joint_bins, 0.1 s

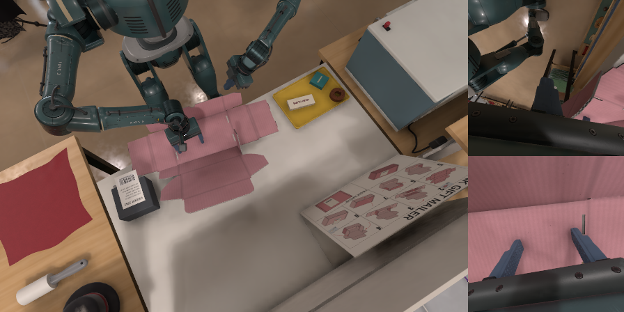R joints 91 28 -113 106 75 -67 86, 440 -94 876, 16 -1 -99, -7 -100 0, 80. L joints 48 60 -66 124 93 -72 140, 307 137 903, -21 -48 -85, 98 -13 -16, 0. Torso joints 421. Base. Camera 845 -88 1826, -29 11 -95, 48 87 -4

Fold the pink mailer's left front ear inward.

128 128 128 128 128 128 128 186 129 127 129 125 127 128 124 0 128 128 128 128
